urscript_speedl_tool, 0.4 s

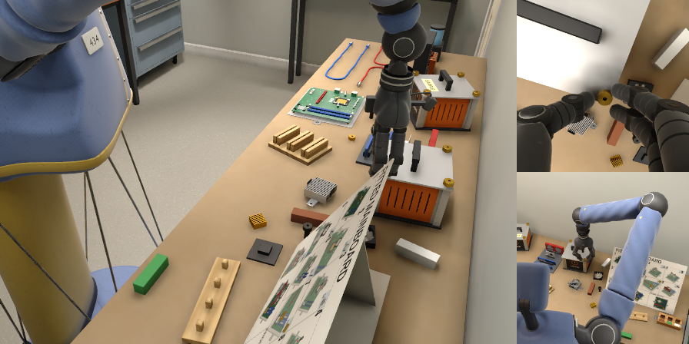R 263 524 787, 0 100 0, -6 0 -100, 20, tips 0 -22 177, 15 20 178, -15 20 178. Base. Camera 662, 0 57 82, 100 -1 0

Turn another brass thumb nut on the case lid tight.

speedl(in_tool([-0.003, 0.004, -0.002, 0.01, 0.00, -1.86]), a=5)
rq_move(222)
set_thumb([0.000, 0.000, 0.000])
set_index([0.000, 0.000, 0.000])
set_middle([0.000, 0.000, 0.000])
set_base([0.000, 0.000, 0.000])
